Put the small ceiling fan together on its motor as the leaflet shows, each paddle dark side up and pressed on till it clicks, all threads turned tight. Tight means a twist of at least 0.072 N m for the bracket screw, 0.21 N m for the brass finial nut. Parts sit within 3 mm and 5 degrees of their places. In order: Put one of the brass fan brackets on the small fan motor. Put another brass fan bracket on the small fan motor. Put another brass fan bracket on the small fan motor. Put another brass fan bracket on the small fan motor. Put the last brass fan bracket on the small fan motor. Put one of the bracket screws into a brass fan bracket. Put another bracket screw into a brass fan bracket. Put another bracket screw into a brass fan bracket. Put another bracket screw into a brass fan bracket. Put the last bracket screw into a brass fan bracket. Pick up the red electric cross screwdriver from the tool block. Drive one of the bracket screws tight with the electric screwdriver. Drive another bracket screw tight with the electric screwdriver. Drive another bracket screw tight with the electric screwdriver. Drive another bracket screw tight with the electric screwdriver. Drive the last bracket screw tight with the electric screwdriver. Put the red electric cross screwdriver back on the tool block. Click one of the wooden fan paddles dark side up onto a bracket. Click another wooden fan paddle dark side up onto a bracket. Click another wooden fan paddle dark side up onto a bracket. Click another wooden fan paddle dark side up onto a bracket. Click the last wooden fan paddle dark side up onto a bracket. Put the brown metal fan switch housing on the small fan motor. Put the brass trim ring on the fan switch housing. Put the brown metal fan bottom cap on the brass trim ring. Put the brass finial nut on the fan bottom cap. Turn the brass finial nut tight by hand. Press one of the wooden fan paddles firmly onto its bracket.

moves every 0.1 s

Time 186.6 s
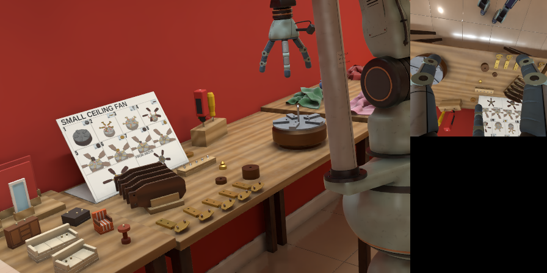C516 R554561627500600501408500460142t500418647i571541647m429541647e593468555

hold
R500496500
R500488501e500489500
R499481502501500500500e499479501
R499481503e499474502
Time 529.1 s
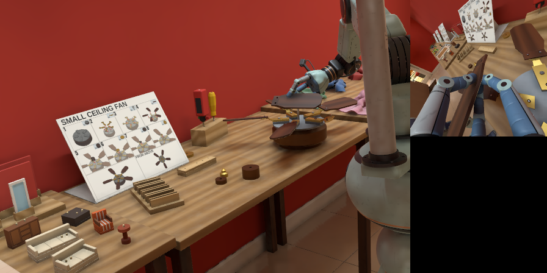C516 R570599685410536477524587543000t500489645i503504645m494504644e615521633

R560518501490510506500
R560521500490510507500
R558523499490510507500
R553524498491509507500
R547524497493508507500
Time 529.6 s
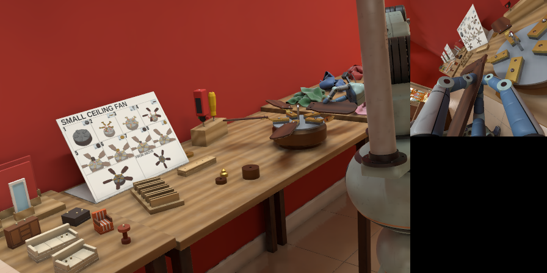C516 R601610685403521489518596522000t500489645i503504645m494504644e636539632

R535520498495506505500
R524515499497505503500
R512509499
hold
R500500500499500500500
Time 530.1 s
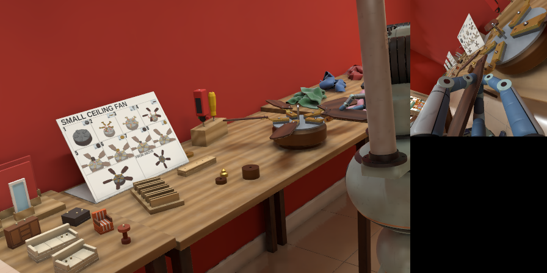C516 R613617685401515495514598516000t500489645i503504645m494504644e644550630

hold
hold
hold
hold
R499501500500500499500
R500502500500501497500
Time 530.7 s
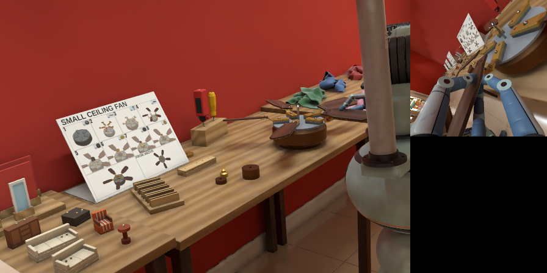C516 R613617685401516495515598515000t500489645i503504645m494504644e644549630

R500503499500502496500
R500503499500502496500
R500504500500501497500
R500504501500500498500
R500504501
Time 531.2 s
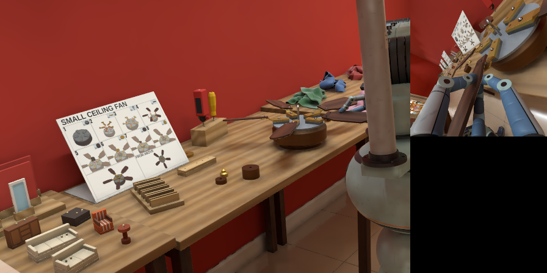C516 R613619685402521498521597515000t500489645i503504645m494504644e644546630

R501504500
R501504500
R501504501
R500503501i463477454
hold
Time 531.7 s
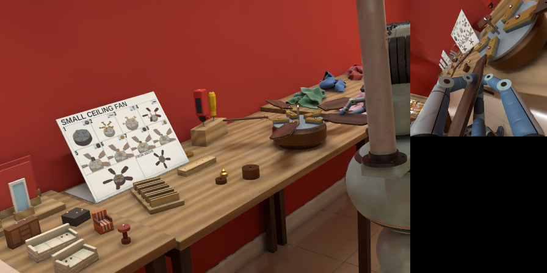C516 R613621685402522497521597515000t500489645i504504645m494504644e644549630

hold
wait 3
R501502500
R501504500
R501504501
R501504501
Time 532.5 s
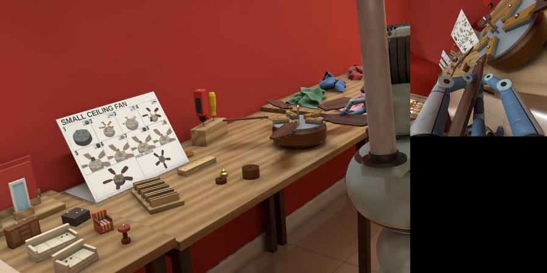C516 R613622685402521497521597515000t500488645i504503645m495504644e644550630

R501506501
R501507501
R501508502t500535473
R501508502m536480459
hold
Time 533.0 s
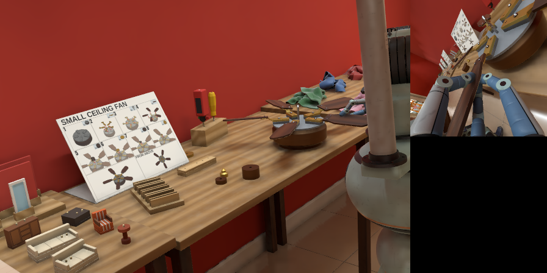C516 R614623686402521497520597515000t500486645i504501645m495501643e644552630

Ri463480455
hold
Rt500537472
hold
R500504501
R500501500
R499498500
R499496500t500536473
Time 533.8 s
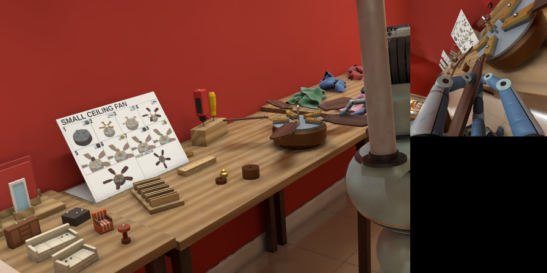C516 R613622685402521497521597515000t500487645i504502645m495502643e644551630

hold
R500498500i463478454
Rt500534474
hold
hold
R500500500
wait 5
Rm535478458
Ri464477454
Rt500525483i472482470m526483473
Rt500508496i493494494m507494494
Rt500499500i504500500m496500500
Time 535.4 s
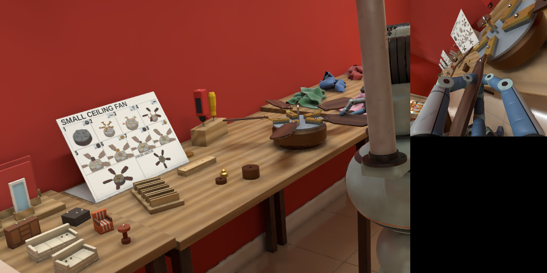C516 R613622685402522497521597515001t500488645i505504645m495505644e644550630

Rt500497500i507501500m494501500
Rt500495500i509502500m491502500
Rt500487501i518507501m484506502
Rt500487501i517508501m484507503
Rt500494501i511506501m490505502
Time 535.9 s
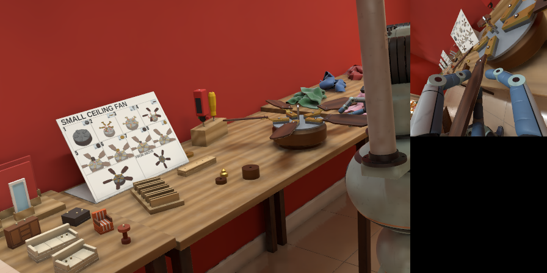C516 R613622685402522497521597515035t500474646i523512646m478511646e644550630

Rt500500501i502502500m497502501
Rm501500500
Ri497499500
Rm502500500
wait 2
R503499503t500492500i506504500m494504500
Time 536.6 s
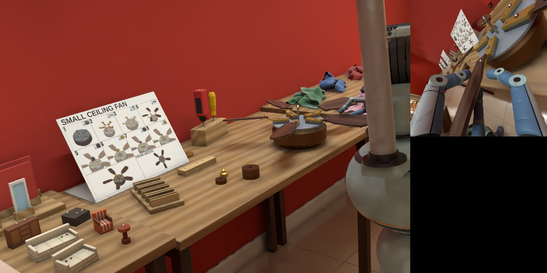C516 R613622685402522497521597515034t500476647i522512646m478512646e644550630

R506497507t500480500i516510500m483510500
R510495511500500498500i516510500
R513494514500500495500
R515492516500500491500t500496500m495503500
R515487518500500486500
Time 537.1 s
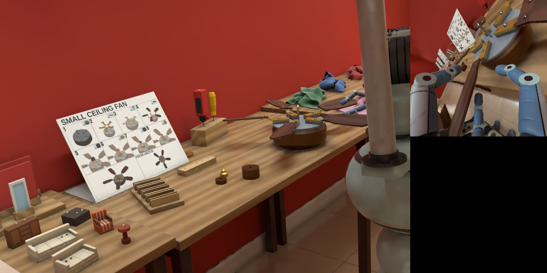C516 R619619692404529497528595515072t500456647i538522646m462522646e645553629

R509479516501500481500t500499500
R500473513501498479500
R484468510501495480500
R469468507501492482500
R455471503502488484500
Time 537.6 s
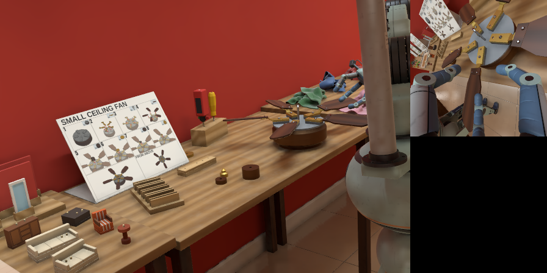C516 R617607698419558494556581519074t500455647i539522646m461522646e635529631

R446476499503485485500
R440482494503482485500
R438487489504480486500
R438491483506479486500
R440494479507477486500
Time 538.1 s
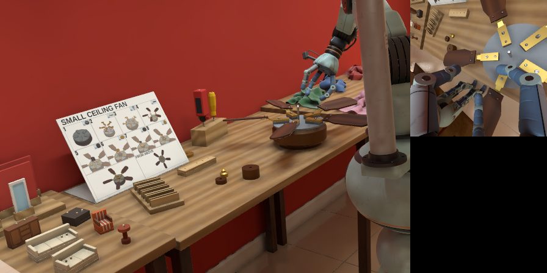C516 R587597695443579477566561544074t500455647i539522646m461522646e610511629

R442499474508475487500
R444504471509475488500
R446508467510474490500
R449512464510473491500
R452516462510472492500
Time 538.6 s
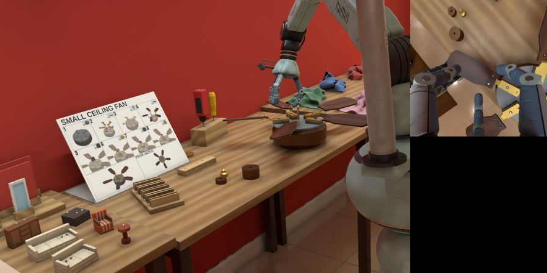C516 R554600676478594473543534583074t500455647i539522646m461522646e585499619

R455520460511471493500
R458524459511471495500
R461527458511472497500
R465530457511473498500
R469532458510474499500
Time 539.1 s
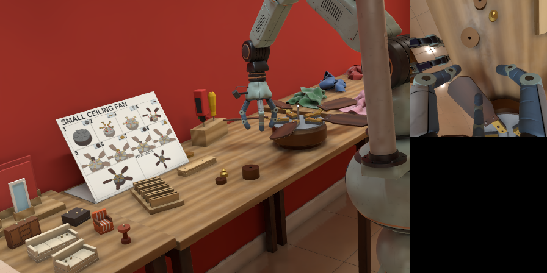C516 R532614654498599488495512599074t500455647i539522646m461522646e566493606

R473534459508476500500
R478532463507479500500
R485526472505485501500
R491519480503490501500
R496510490502495501500
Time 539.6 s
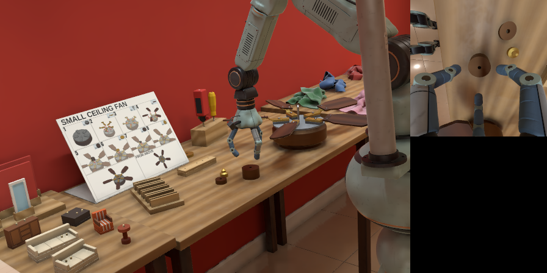C516 R522630637500600499461501592074t500455647i539522646m461522646e555496600

hold
hold
R500500501
hold
hold
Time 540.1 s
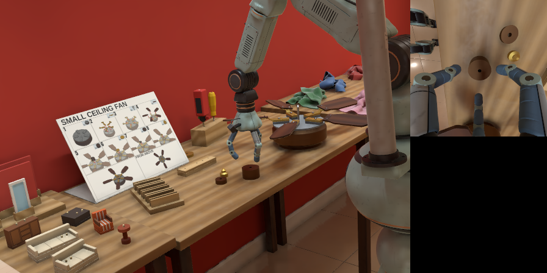C516 R521631636500600500460500592074t500455647i539522646m461522646e554496599

R500505501
R499511501499499499500
R499517502
R499520502
R499519502
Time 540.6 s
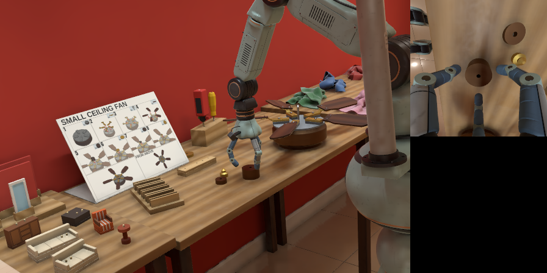C516 R521638637501600499459501591074t500455647i539522646m461522646e552501602

R500517501
R500512501
R500508501
hold
hold
